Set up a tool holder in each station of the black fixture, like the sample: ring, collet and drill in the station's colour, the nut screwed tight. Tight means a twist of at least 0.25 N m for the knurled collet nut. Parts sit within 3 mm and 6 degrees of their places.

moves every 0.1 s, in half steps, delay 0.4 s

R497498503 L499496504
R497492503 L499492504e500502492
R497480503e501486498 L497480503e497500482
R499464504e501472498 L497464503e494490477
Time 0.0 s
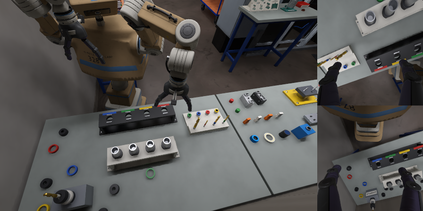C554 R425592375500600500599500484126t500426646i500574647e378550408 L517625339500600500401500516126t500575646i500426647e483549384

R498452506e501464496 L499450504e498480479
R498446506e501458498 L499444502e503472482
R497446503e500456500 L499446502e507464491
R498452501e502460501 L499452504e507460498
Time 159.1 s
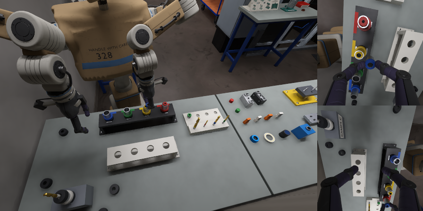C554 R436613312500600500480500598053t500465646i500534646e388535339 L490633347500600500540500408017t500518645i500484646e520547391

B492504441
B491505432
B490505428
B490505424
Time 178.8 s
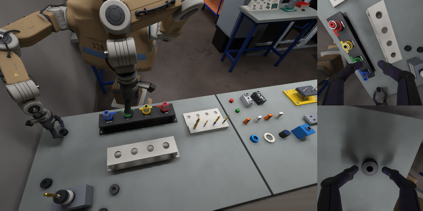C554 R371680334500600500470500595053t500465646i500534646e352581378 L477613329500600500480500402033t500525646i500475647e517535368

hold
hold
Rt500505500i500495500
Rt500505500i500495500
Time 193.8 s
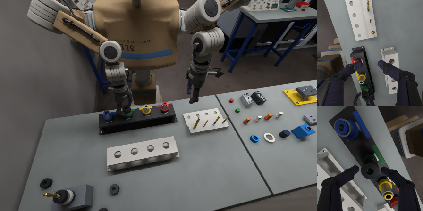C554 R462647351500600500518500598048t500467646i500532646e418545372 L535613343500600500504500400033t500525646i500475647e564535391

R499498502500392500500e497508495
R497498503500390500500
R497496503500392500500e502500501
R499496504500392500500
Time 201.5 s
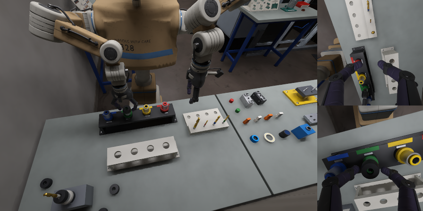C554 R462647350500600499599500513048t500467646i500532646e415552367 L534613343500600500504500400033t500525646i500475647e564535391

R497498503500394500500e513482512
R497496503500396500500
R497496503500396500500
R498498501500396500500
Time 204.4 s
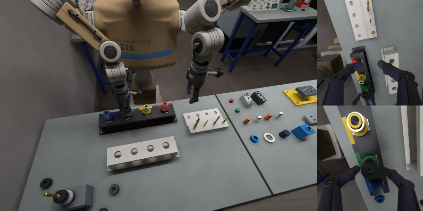C554 R462647351500600500488500401042t500471646i500529646e422542375 L534613343500600500504500400033t500525646i500475647e564535391

Rt500514496i500480494
R498498501500522500500t500513496
R498498501500564500500t500514496i500480494
R499498502501594498500
R499498502498604499500
R497498503500606500500
R497498503500606500500
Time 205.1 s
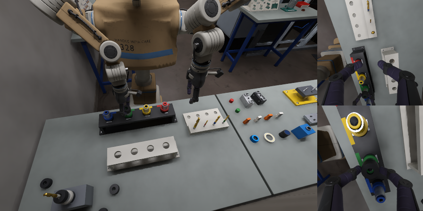C554 R462647351500600500476500403037t500473646i500527646e421543374 L535613343500600500504500400033t500525646i500475647e564535391

R499498502500606500500
R499498502500606500500
R497498503500604500500
R497498503500606500500
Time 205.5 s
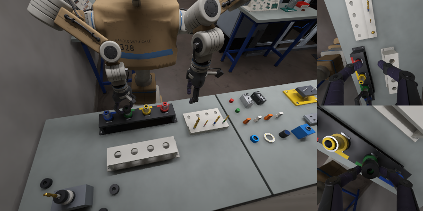C554 R462647351500600500416500446036t500473646i500526646e418547371 L535613343500600500504500400033t500525646i500475647e564535391

R499498504500606500500
R499498502500606500500
R497498503500606500500e498516493
R497498503500606500500
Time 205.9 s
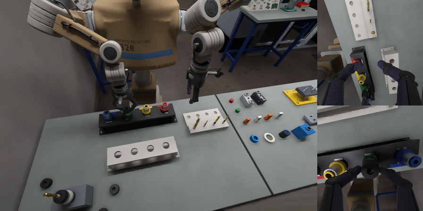C554 R462647351500600500401500512036t500473646i500526646e416550369 L534613343500600500504500400033t500525646i500475647e564535391

R499498504500606500500
R499498504500604500500
R498498501500606500500
R499498502500604500500e502504499
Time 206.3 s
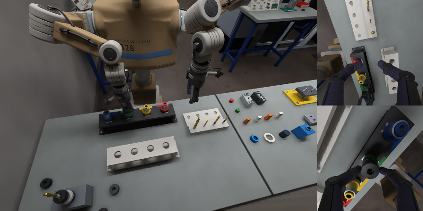C554 R462647351500600500446500584036t500473646i500526646e414555366 L534613343500600500504500400033t500525646i500475647e564535391

R499498504500604500500
R499498504500606500500e504496501
R499498502500606500500
R499498502500606500500e504498501
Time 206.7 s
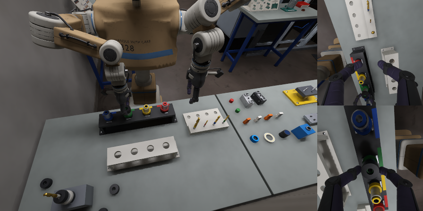C554 R462647350500600500521500598036t500474646i500526646e413558365 L534613343500600500504500400033t500525646i500475647e564535391

R499498504501608498500
R499498504501606498500e500502500
R499498502500606500500e502500501
R499498502500604500500e504498501
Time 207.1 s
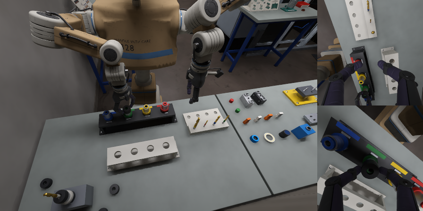C554 R462647351500600499577501563036t500473646i500526646e413558365 L534613343500600500504500400033t500525646i500475647e564535391

R499498502500604500500e502500501
R499498504500606500500
R499498502500606500500
R498498501501608498500e499506498
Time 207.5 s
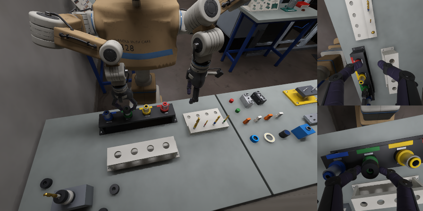C554 R462647351500600500598500480036t500473646i500526646e413558365 L534613343500600500504500400033t500525646i500475647e564535391

R498498501501582498500
R499498504498540499500
hold
hold
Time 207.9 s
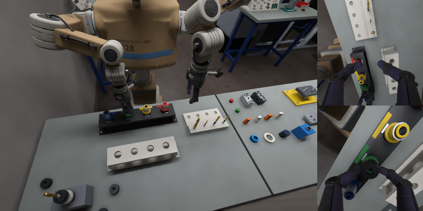C554 R462647351500600500563500423036t500473646i500526646e413560364 L534613343500600500504500400033t500525646i500475647e564535391

hold
R499498502500500500500
Rt500511497i500485496
Rt500504499i500495499
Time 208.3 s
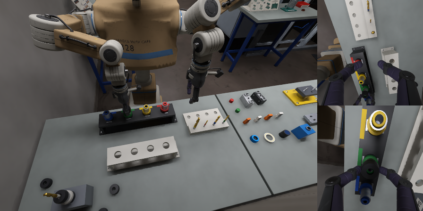C554 R462647351500600499530499405036t500473646i500526646e413559364 L534613343500600500504500400033t500525646i500475647e564535391

Rt500499500i500501500
Rt500497500i500503500
Rt500495500i500505500
Rt500494500i500506500
Ri500504500
Rt500498500
hold
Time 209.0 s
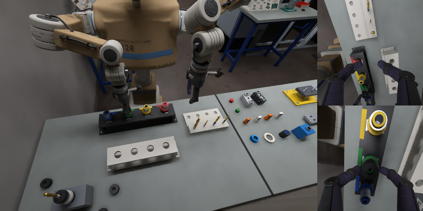C554 R462647351500600500530500405043t500470646i500529646e413559364 L534613343500600500504500400033t500525646i500475647e564535391

hold
R497494503500484500500e503490503
R497492503500468500500
R497488503500450500500
R499484502500440500500
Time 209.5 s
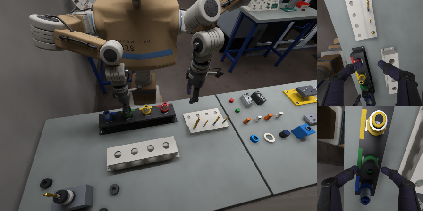C554 R462647351500600500530500405050t500466646i500533646e413560364 L534613343500600500504500400033t500525646i500475647e564535391

R499478502500450500500
R498474501500472500500
R498466501500496500500
R499464502502518501500
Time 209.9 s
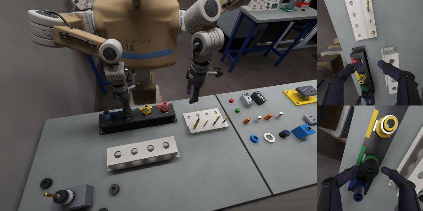C554 R462645351500600500560500420050t500466646i500533646e413556365 L534613343500600500504500400033t500525646i500475647e564535391

R499470504502542501500
R497480503500556500500e501496502
R497488503500554500500e501498502
R497494503500542500500e504498501
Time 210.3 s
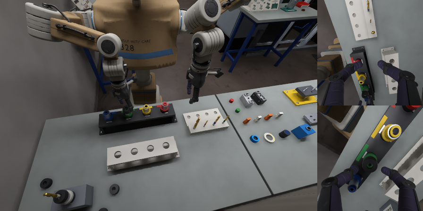C554 R462640350500600500567500426050t500466646i500533646e413553367 L534613343500600500504500400033t500525646i500475647e564535391

R499496502500524500500
R499498502
hold
hold
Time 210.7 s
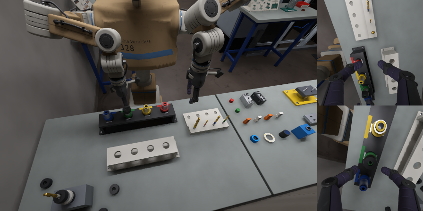C554 R462637351500600500533500406050t500466646i500533646e412551367 L534613343500600500504500400033t500525646i500475647e564535391

B500500501
B500499506
B501497515
B502494525
B503491536
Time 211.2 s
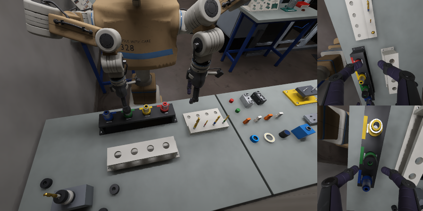C554 R462637351500600500530500405050t500466646i500533646e413551367 L535613343500600500504500400033t500525646i500475647e564535391

B504489546
B505487555
B506485564
B507484569
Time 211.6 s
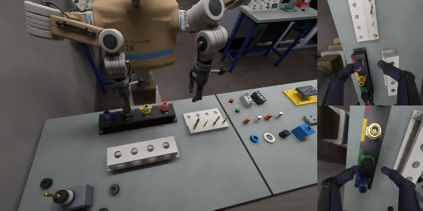C554 R466637349500600500537500407050t500466646i500533646e416551362 L539613347500600500511500401033t500525646i500475647e565535396

B507482575
B508481579
B508481580
B508481582
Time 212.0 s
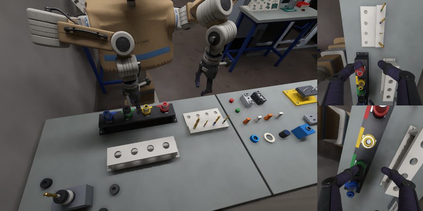C554 R478637346500600500553500415050t500466646i500533646e426551350 L550613357500600500529500404033t500525646i500475647e566535410

B507482578
B507482577
B507483573
B507484566
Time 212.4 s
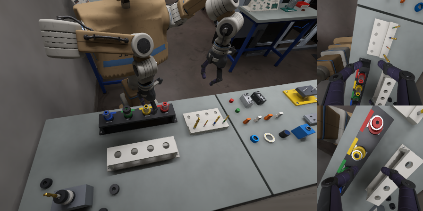C554 R491637345500600500569500428050t500466646i500533646e437551339 L559613370500600500548500412033t500525646i500475647e565535424

B506485561
B504488552
B504490544
B503492534
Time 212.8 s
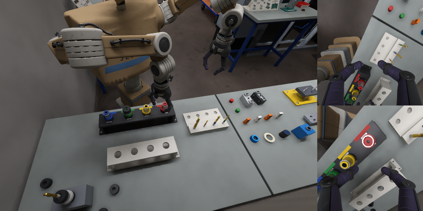C554 R507637347500600500585500447050t500466646i500533646e459551328 L567613389500600500568500427033t500525646i500475647e558535444

B502494522
B501497512
hold
hold
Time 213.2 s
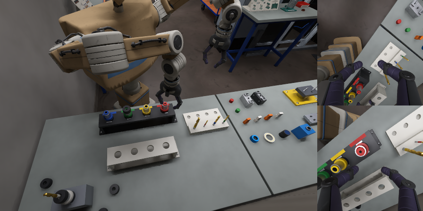C554 R515637350500600500591500459050t500466646i500533646e470551325 L569613400500600500577500437033t500525646i500475647e553535453

hold
hold
R496498499500498500500t500499500i500502500
R495496496500484500500
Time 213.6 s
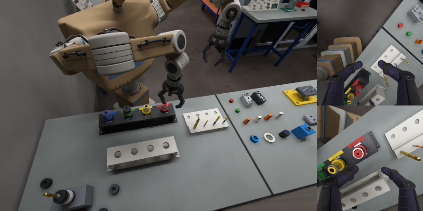C554 R517637351500600500592500461050t500466646i500533646e472551324 L569613402500600500579500438033t500525646i500475647e552535455

R490492491500466500500
R474494468500446500500
R456500442500434500500
R445508422500458500500
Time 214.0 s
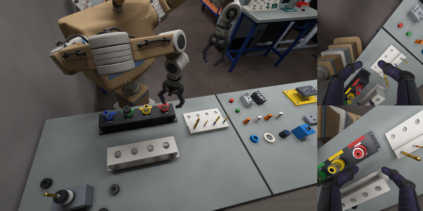C554 R516637351500600500593500463051t500466646i500533646e472551324 L569613402500600500579500438033t500525646i500475647e552535455

R436514409e436502434
R437518407500496500500e432506439
R437518407500492500500e431512443
R436518409500476500500e433514452
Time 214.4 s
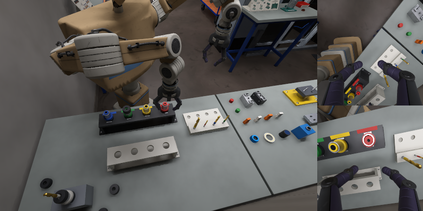C554 R509637339500600500600500502053t500465646i500535646e463549315 L569613402500600500579500438033t500525646i500475647e552535455

R436520409500458500500
R436520409498450499500
R438520412498450501500
R438520412498448501500
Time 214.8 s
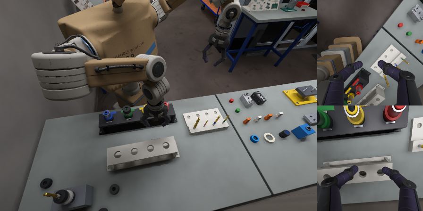C554 R495641319500600501599500512053t500465646i500535646e447551303 L569613401500600500579500438033t500525646i500475647e552535455

R440520412498448499500
R440522412498448499500
R438522410498446499500e453534483
R438524410498446501500e459538484
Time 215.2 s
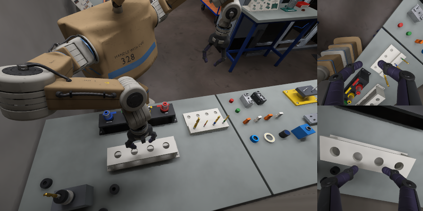C554 R482647299500600501588499548053t500465646i500535646e432555295 L569613401500600500579500438033t500525646i500475647e552535455

R440524410498448501500e470536487
R440526410498450499500e476532491
R440526412498452499500e481532493
R440528412496452501500e496534493
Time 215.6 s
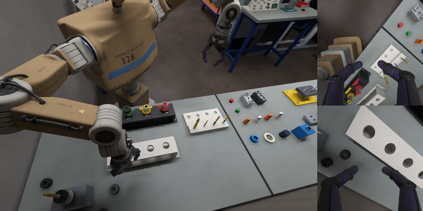C554 R469652280500600501564499577053t500465646i500535646e420562292 L569613401500600500579500438033t500525646i500475647e552535455

R441532413496454501500e510538493
R446536420498460499500e521542493
R453540431498466499500e531544494
R471540456496476501500e530540498
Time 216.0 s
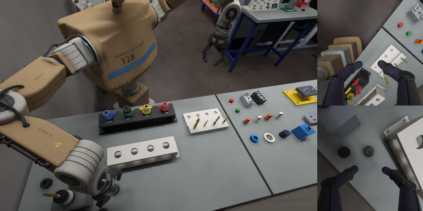C554 R457658263501600502536498593053t500465646i500535646e415567290 L569613401500600500579500438033t500525646i500475647e552535455

R489534480496486501500e523536498
R499520496
R501504502498498499500
hold
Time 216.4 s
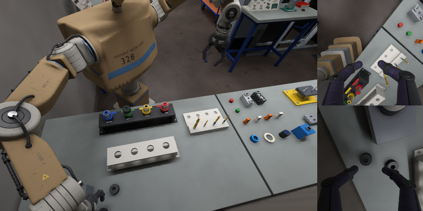C554 R445668245500600501508499600053t500465646i500535646e419577289 L569613401500600500579500438033t500525646i500475647e552535455

hold
hold
hold
R500496506
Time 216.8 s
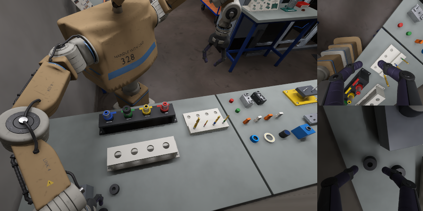C554 R445671244500600500505500600053t500465646i500535646e419580289 L569613401500600500579500438033t500525646i500475647e552535455

R504496507
hold
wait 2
R499508504
R497520503
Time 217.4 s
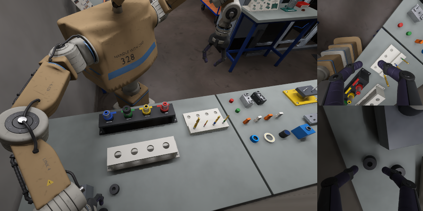C554 R446671245500600500505500600053t500465646i500535646e419580289 L569613401500600500579500438033t500525646i500475647e552535455

R497530503
R499536502
R499530504
R499520504
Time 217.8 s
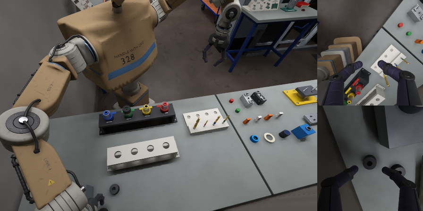C554 R446672245500600500505500600053t500465646i500535646e420581289 L569613401500600500579500438033t500525646i500475647e552535455

R499508504
hold
hold
R499496504t500505500i500495500
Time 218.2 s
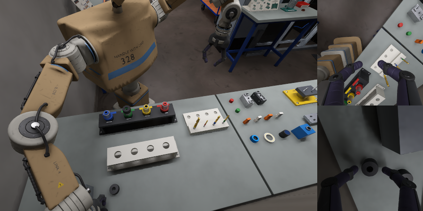C554 R446680245500600500506500600053t500465646i500535646e422586289 L569613401500600500579500438033t500525646i500475647e552535455

hold
Rt500505500
Rt500505500i500495500
Rt500505500i500495500
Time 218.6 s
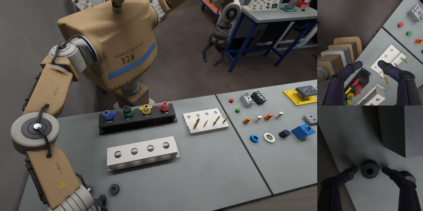C554 R446681244500600500505500600052t500466646i500534646e422586289 L569613401500600500579500438033t500525646i500475647e552535455

Rt500505500i500495500
Rt500501500i500499500
Rt500511497i500484496
Rt500521492i500469488
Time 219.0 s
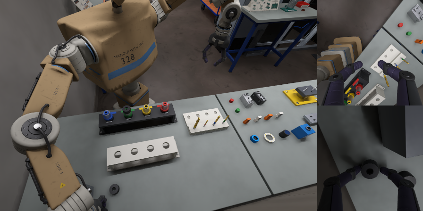C554 R446681244500600500505500600041t500471646i500529646e422586289 L569613401500600500579500438033t500525646i500475647e552535455

Rt500529488i500460481
hold
Rt500528488i500460480
hold
hold
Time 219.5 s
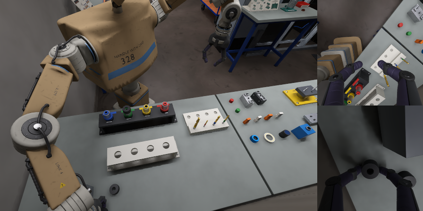C554 R446681244500600500505500600035t500475646i500526646e422586289 L569613401500600500579500438033t500525646i500475647e552535455

hold
hold
R499494504
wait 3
R498484506500498500500
R500470508500492500500
R510456524500474500500
R522448541500454500500
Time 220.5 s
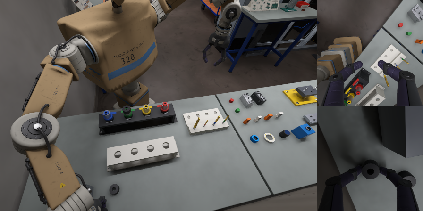C554 R446681244500600500505500600035t500475645i500526646e422586289 L569613401500600500579500438033t500525646i500475647e552535455

R529448558500438500500
R534450570500426500500
R536454572500422500500
R536458572502420501500
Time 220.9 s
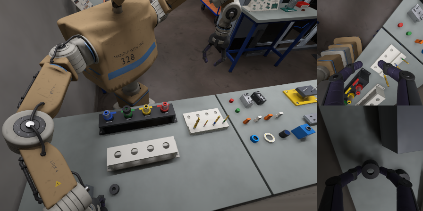C554 R447674247500600500492500600035t500475645i500526646e418580288 L569613401500600500579500438033t500525646i500475647e552535455

R534462572502420501500
R534464572502420501500
R532464569502420501500
R530466569502420501500
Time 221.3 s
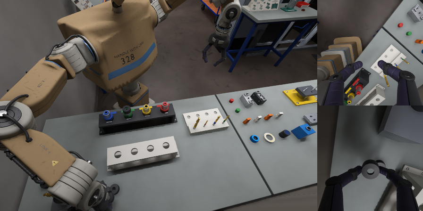C554 R454666259500600499448501585034t500475645i500526646e413575289 L569613401500600500579500438033t500525646i500475647e552535455

R528468570502420501500
R528468570502420501500
R526470570502420501500
R526470570502420501500
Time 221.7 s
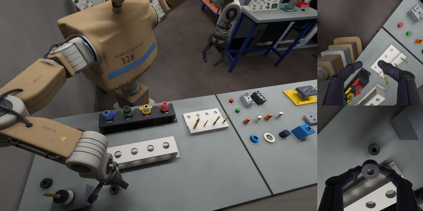C554 R462658275500600499406500534034t500475645i500526646e414569290 L569613401500600500579500438033t500525646i500475647e552535454

R525470572502420501500e533468509
R525470574502420501500e539458515
R522470575502418501500e539462515
R521470572502420501500e537470515
